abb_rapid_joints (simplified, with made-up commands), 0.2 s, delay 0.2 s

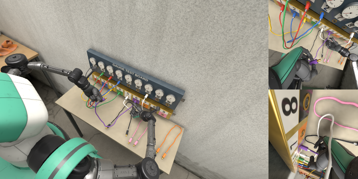R joints 46 51 -61 78 116 -46 106, 557 -157 95, 35 94 -2, 1 -2 -100, 17, tips 17 25 106, 17 71 108, 7 44 75, -10 40 66, -22 39 59. L joints 88 46 -86 124 86 -61 136, 376 -42 269, -21 -86 -47, -52 -30 80, 3, tips 18 -34 106, 18 -60 107, 7 -45 63, -10 -43 56, -22 -42 51. Torso joints 321. Base. Camera 45 -386 967, 58 26 -77, 50 -86 8
T_ROB_R: MoveAbsJ [46.0,50.7,-61.3,77.8,115.7,-46.1,105.6], v10, fine, tool0;
T_ROB_R: g_MoveTo 17.2;
T_ROB_R: Set_thumb [17.2,25.5,106.4];
T_ROB_R: Set_index [16.7,71.4,108.0];
T_ROB_R: Set_middle [6.6,43.9,74.7];
T_ROB_R: Set_ring [-9.8,40.3,66.0];
T_ROB_R: Set_little [-21.8,39.5,58.9];
T_ROB_L: MoveAbsJ [88.2,46.4,-86.0,123.6,85.8,-60.8,136.4], v10, fine, tool0;
T_ROB_L: g_MoveTo 2.9;
T_ROB_L: Set_thumb [17.9,-34.4,106.0];
T_ROB_L: Set_index [18.4,-59.6,107.2];
T_ROB_L: Set_middle [6.5,-45.0,62.8];
T_ROB_L: Set_ring [-9.7,-43.0,55.9];
T_ROB_L: Set_little [-21.9,-42.1,50.8];
Set_torso [320.7];
Set_base [0.0,0.0,0.0];

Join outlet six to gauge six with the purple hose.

T_ROB_R: MoveAbsJ [42.4,66.0,-58.9,91.7,116.1,-53.0,98.0], v400, fine, tool0;
T_ROB_R: g_MoveTo 15.6;
T_ROB_R: Set_thumb [17.1,25.6,106.4];
T_ROB_R: Set_index [16.7,69.0,107.9];
T_ROB_R: Set_middle [6.6,43.9,74.2];
T_ROB_R: Set_ring [-9.8,40.4,66.0];
T_ROB_R: Set_little [-21.2,39.5,59.4];
T_ROB_L: MoveAbsJ [88.3,46.4,-86.0,123.5,85.8,-60.8,136.4], v10, fine, tool0;
T_ROB_L: g_MoveTo 0.0;
T_ROB_L: Set_thumb [19.5,-45.4,100.8];
T_ROB_L: Set_index [20.2,-49.6,102.0];
T_ROB_L: Set_middle [6.6,-45.0,62.9];
T_ROB_L: Set_ring [-10.3,-43.5,55.3];
T_ROB_L: Set_little [-22.2,-42.0,51.0];
Set_base [0.1,0.0,0.0];
